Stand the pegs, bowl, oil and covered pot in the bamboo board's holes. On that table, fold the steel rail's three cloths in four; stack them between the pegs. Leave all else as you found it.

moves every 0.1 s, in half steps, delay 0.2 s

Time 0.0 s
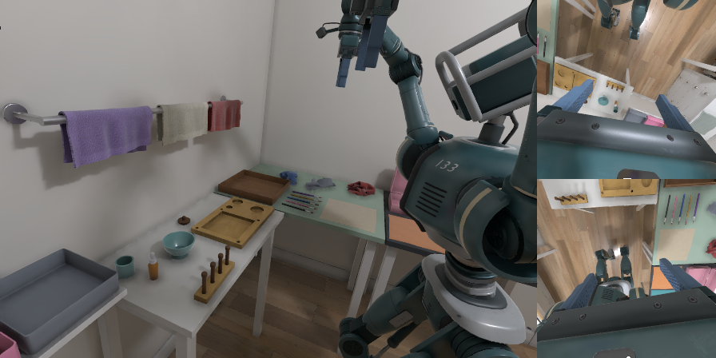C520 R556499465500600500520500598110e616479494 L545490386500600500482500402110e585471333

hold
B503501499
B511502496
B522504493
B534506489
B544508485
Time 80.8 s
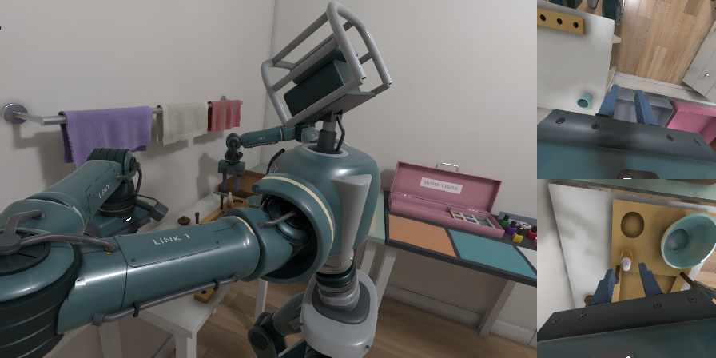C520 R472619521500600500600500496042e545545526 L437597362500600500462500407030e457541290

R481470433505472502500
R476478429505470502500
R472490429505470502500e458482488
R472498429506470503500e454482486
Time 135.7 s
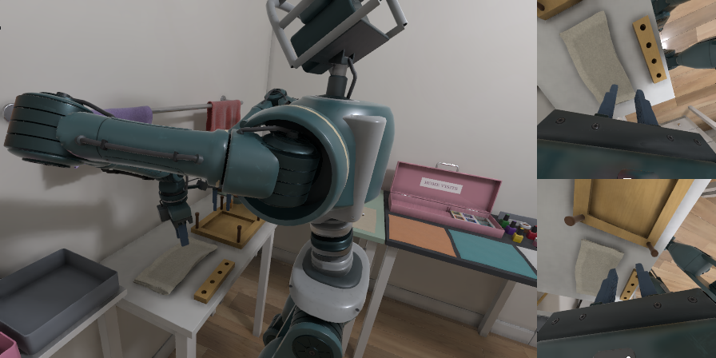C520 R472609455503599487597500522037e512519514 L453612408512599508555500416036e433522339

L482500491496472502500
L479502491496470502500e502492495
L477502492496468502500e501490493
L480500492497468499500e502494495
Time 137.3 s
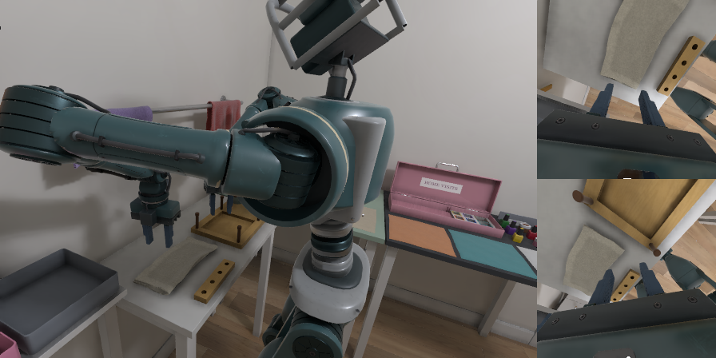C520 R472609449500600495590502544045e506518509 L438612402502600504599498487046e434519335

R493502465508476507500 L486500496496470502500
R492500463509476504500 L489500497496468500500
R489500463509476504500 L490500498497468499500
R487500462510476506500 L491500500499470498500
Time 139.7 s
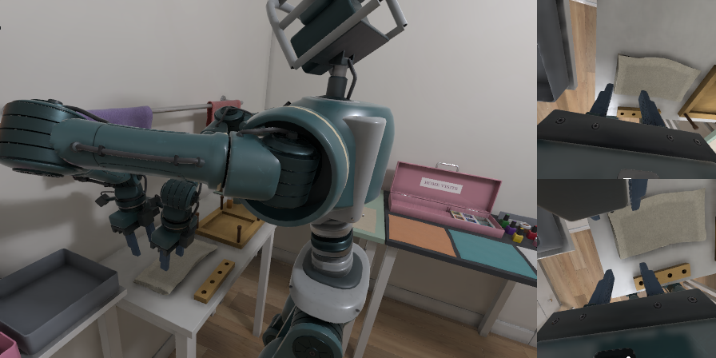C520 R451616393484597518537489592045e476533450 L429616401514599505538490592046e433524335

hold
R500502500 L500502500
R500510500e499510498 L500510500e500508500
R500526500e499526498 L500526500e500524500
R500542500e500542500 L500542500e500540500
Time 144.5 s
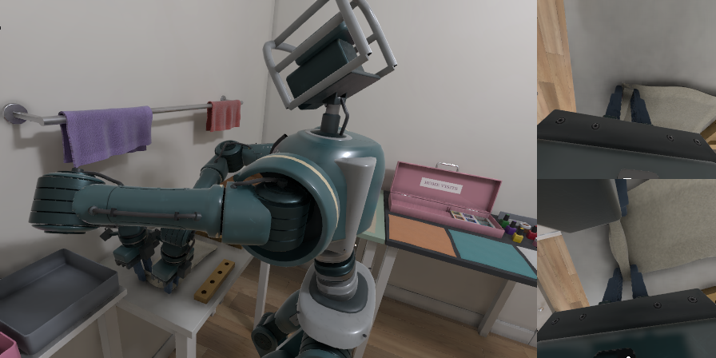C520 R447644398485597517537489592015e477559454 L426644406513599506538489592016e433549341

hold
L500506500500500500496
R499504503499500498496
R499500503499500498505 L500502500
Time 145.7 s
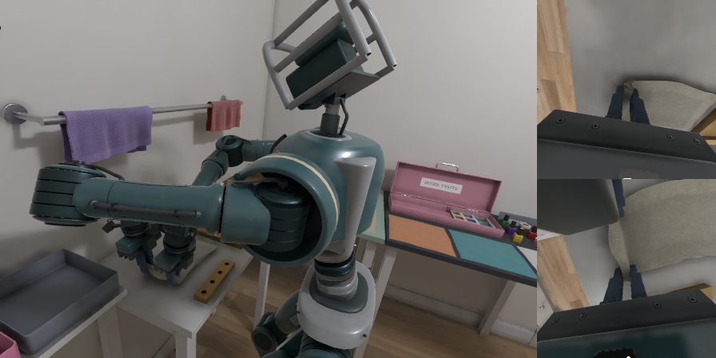C520 R448638402485597517537490592013e477555459 L427639408513599505537491592013e433546342

R513472529496500502500 L512472527496500502500
R511476530496500502500 L511474530495500503500
R511480530494500501500 L514478531494500501500
R511482530494500501500 L514482531494500501500
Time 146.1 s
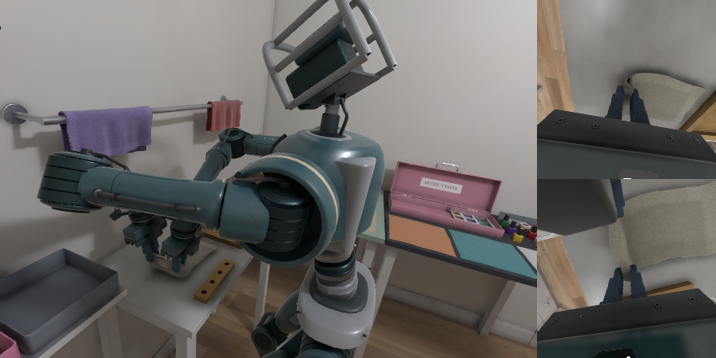C520 R451632407483598513537494593013e478550467 L429632414512599502537494593013e433542347

R512484532495500503500 L512484532495500503500
R513486534495500503500 L513486534495500503500
R514490535 L516488535495500503500
R513494529496502502500 L513492529496500502500
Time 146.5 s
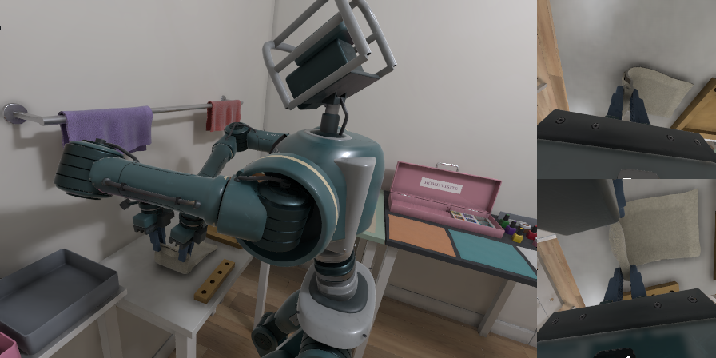C520 R453628413482598509537498593013e481547476 L432628420511599497537498593013e434540355

R509496520 L509496522498500501500
R503498510498500501500 L504498512
L502500504
R500500500
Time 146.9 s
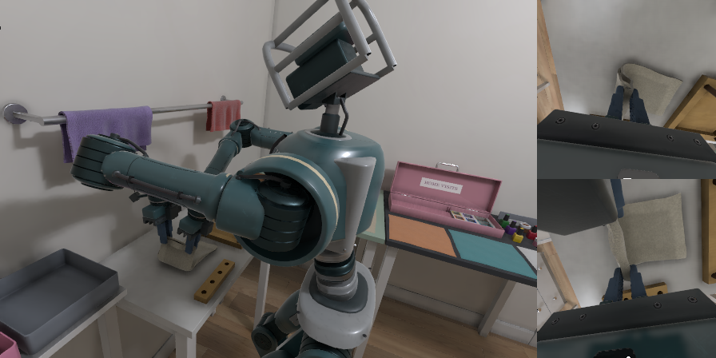C520 R456626419481598507538501592013e484546484 L435626426509599494537502593013e435539362

hold
R501500502 L501500502498500501500
R503502510498500501500 L502502508
R507502517496500500500 L505504518496500502500
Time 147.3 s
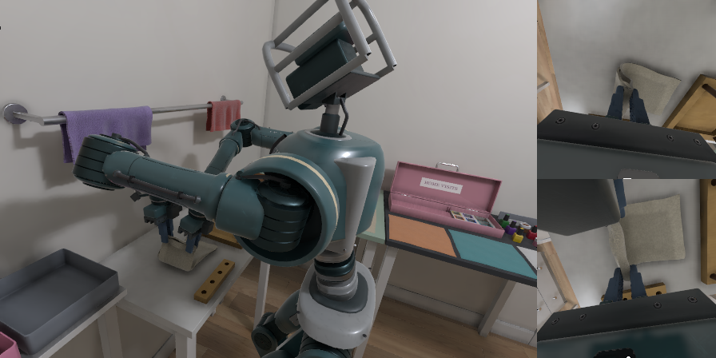C520 R456626420480598506538502593013e485546484 L435626427509599494537502593013e435540362

R511506526494500501500 L510506527494500501500
R512508532493500504500 L513508534492500502500
R513510534493500504500 L514510535493500504505
R513512534493500504500 L513512534493500504500
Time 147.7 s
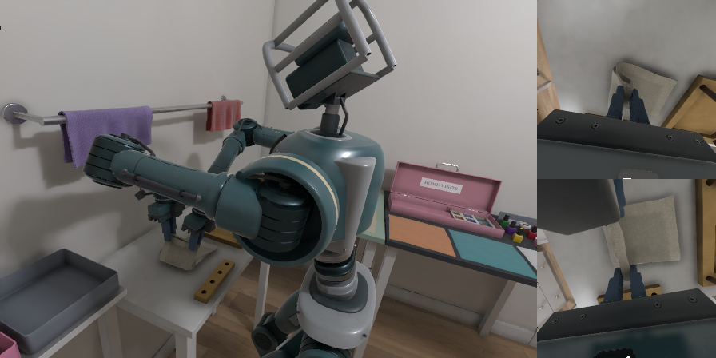C520 R457627424480598503538505593013e487546489 L436627431508599491537505593013e436540367

R511514530495500503500 L511514530495500503500
R512516527494500501500 L510516528495500503500
R511518526494500501500 L509516525495500503500
R510520524495500503500 L510520524495500503500
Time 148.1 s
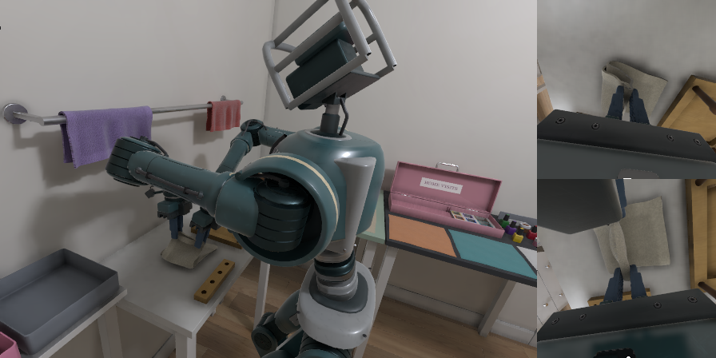C520 R460629431477597499537510592013e493547497 L439630438506599486537511592012e440543376

R509522522495500503500 L509524522495500503500
R509522520493500504500 L509524520495500503500
R506522520495500503500 L508522519495500503500
R507520517495500503500 L507520517495500503500
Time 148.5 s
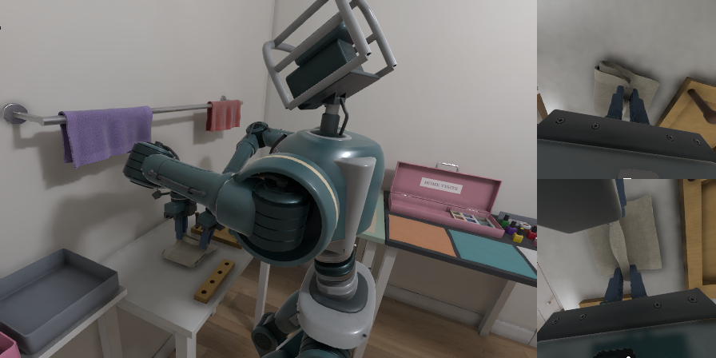C520 R462634436475597494537515592013e498550503 L441634443504598482537515592012e444547384

R505518513494500501500 L506520515495500503500
R505516513 L505516513496500502500
R503514510496500502500 L503512510496500502500
R503510505 L500510504
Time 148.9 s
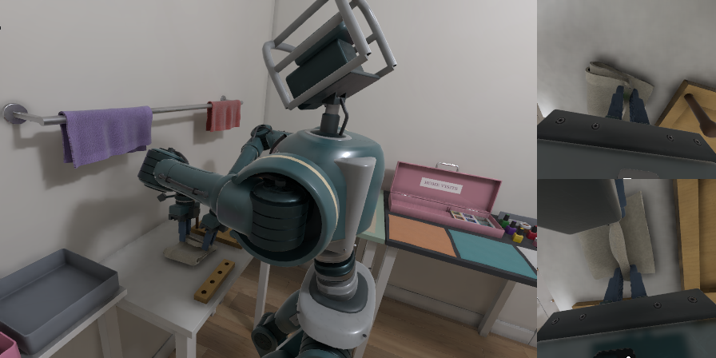C520 R463638439474596490537519591013e503553508 L442638446502598478537520591012e448552390

L501506502
hold
hold
hold
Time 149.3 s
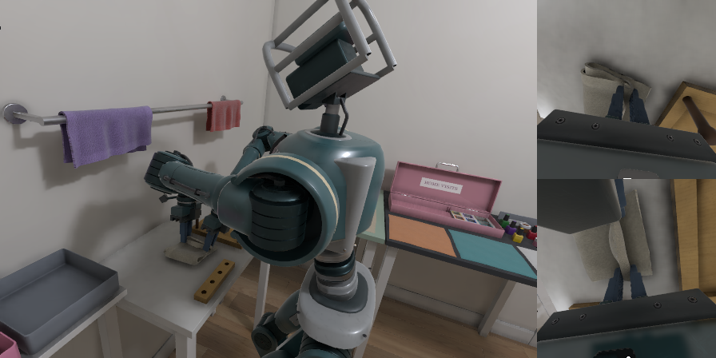C520 R464639440473596489537521591013e504554509 L442640447501597477537521591012e451554393

R499500503502500499529 L501498502501500497530
R501498506504500498500 L501498506
R502498508505500497500 L502498508505500497500
R505498509505500497500 L506496511508500498500
R504496512508500498500 L504494512508500498500
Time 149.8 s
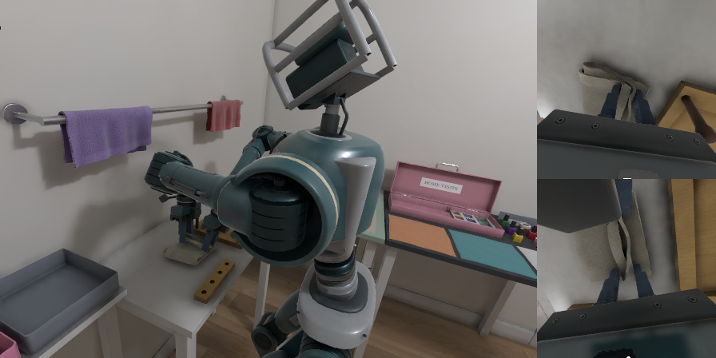C520 R464639441474596491537519591031e504554509 L443639448503597478537520591030e451554393

R504496512508500498500 L504496512507500496500
R502496508505500497500 L503498510505500497500
R503498505504500498500 L503498505504500498500
hold
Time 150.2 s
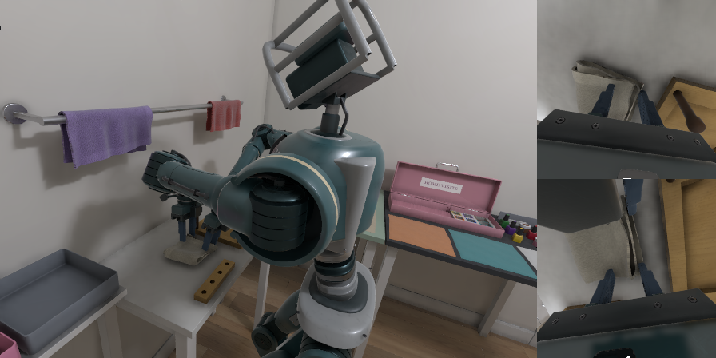C520 R465639443476597495537514592042e504552508 L444638450505598483537514592042e450553392

L501500502502500499500
R500500500
L500500500
R500498500500500500513 L500498500
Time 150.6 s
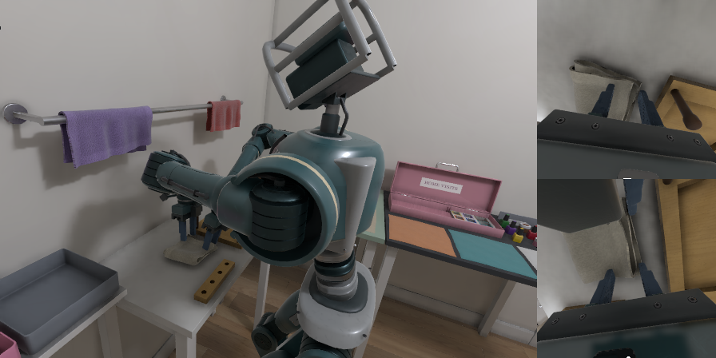C520 R465638444476597497537512592042e503552508 L444638451505599485537512592042e449553391

R500488500502500499500 L499486498502500499500
R499476498504500498500 L499474498504500498500
R498462492505500497500 L498462492506500499500
R497456490507500496500 L497456486506500499500
R495464487510500497500 L492460477505500497500
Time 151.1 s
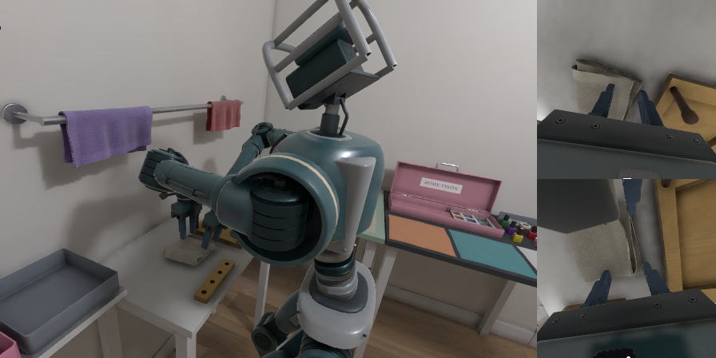C520 R465636443477597498537511592055e503550508 L444636451506599486538511592042e448552390

R491474482510500497500 L487472466507500496500
R488480477509500495500 L479482448
R486484473509500495500 L473486428505500497500
R485490472510500497500e465484460 L469488415505500497500
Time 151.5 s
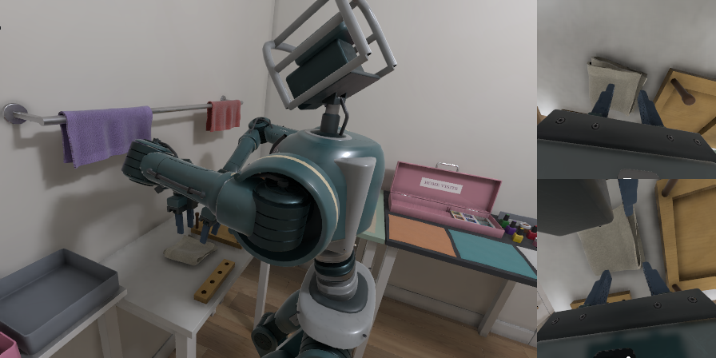C520 R464628441479598503537505593055e499545504 L442628446508599491538506592042e443545382

R482494474510500497500 L466488410505500497500
R482496475508500494500 L467488411504500500500
R482498478508500489500 L470488414503500501500
R481500481507502487500 L474488416502500504500
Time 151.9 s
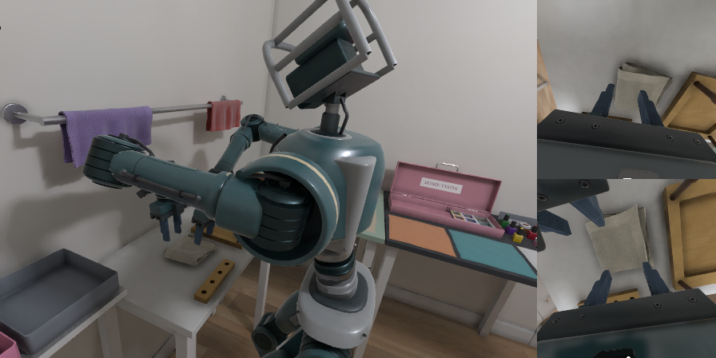C520 R461626435482598510538497593055e492542496 L436625429509599495538501593042e436540364

R479502482507502487500 L476488420503500505500
R475502482506500490500 L480488420504500507500
R472502485506500490500 L482488419502500508500
R470502486507502487500 L486488417501500506500
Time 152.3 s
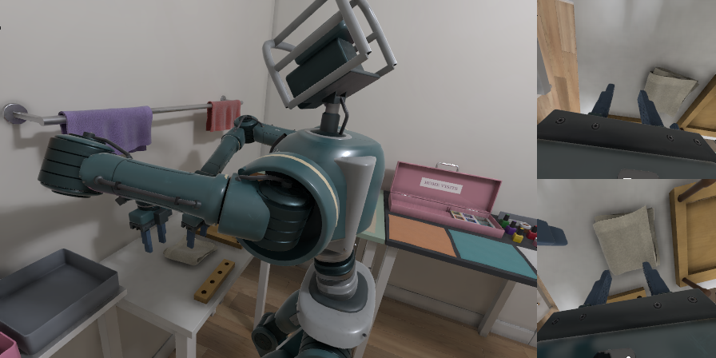C520 R456626431490598515538489592055e486543488 L431623412507600497537500593042e433536345

R469504489507502487500 L488488421501500506500
R475504491504500491500 L491492435501500506500
R481504494503500494500 L494494454
R489502497 L496496475
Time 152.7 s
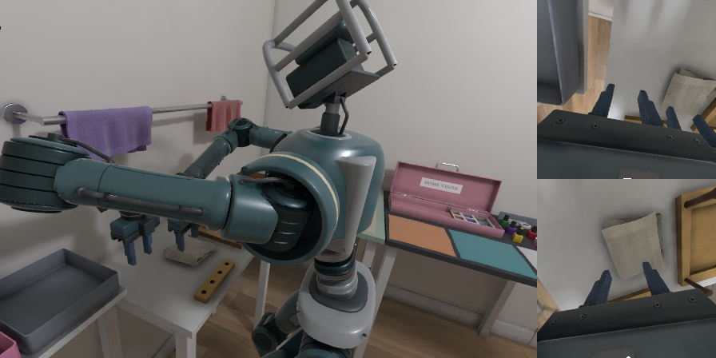C520 R450626428499598520537482591055e482545479 L427620394502600499538500593042e436533327

hold
hold
hold
R497512504500500500497
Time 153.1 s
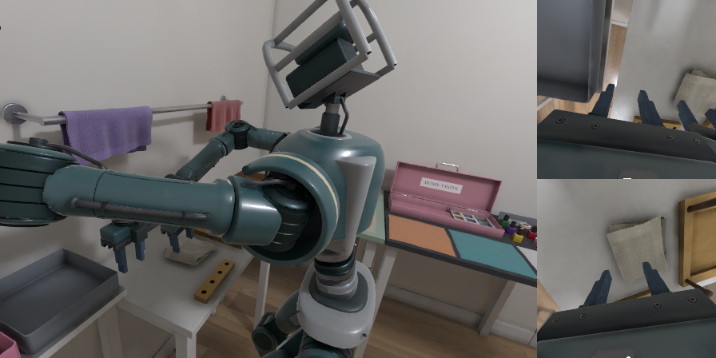C520 R448627427502598522537479591055e481546476 L427619388501600500538500593042e437533321

R495524507
R494538510 L500500500
R492544511501500502500
R496542509
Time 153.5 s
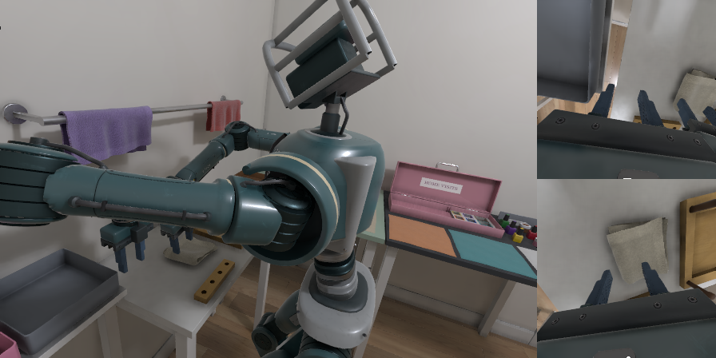C520 R447629427502598522537479591052e481547476 L427619388501600500538500593042e437533321

R497534506
R499530503
R500526500
R500522500
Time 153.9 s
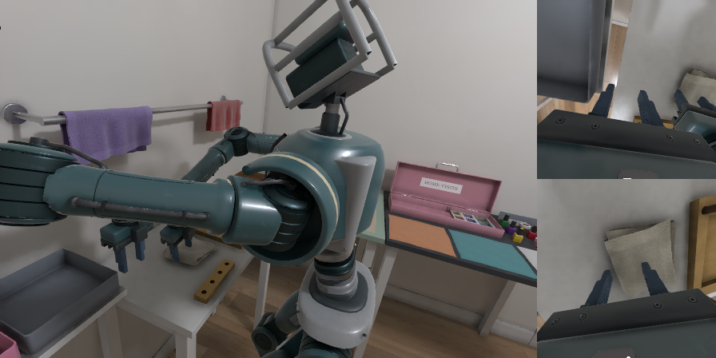C520 R446638429501597522537479591052e481552476 L427619388501600499538500593042e437533321

R500518500
R500510500
R500506500
hold
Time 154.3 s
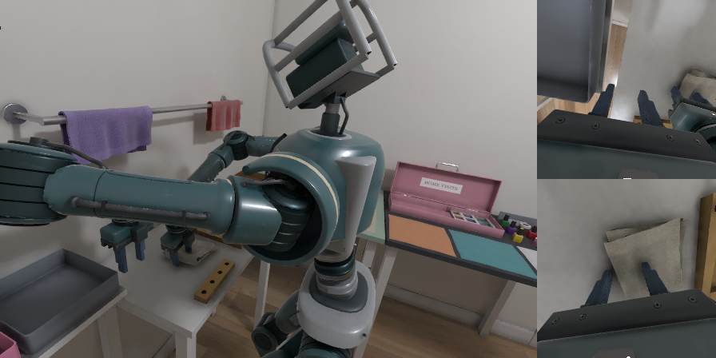C520 R446642429501597522537479591052e481555475 L427619388501600500538500593042e437533321

hold
hold
R501502502500500500495
R502500504
R501500506
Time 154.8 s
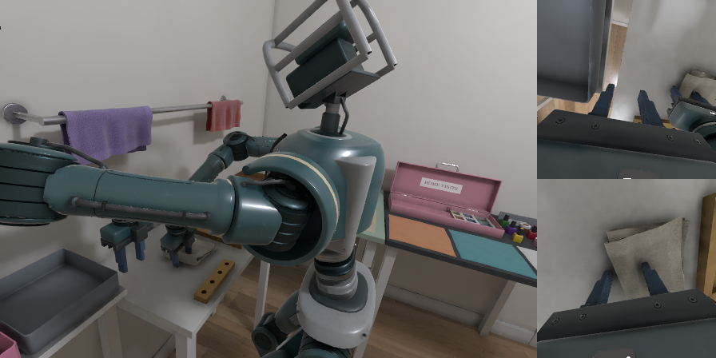C520 R446643429501597522537479591052e481555475 L427619388501600500538500593042e437533321

R501500506498500501495
R504500507
R503500505500500500495
R501502506500500500500
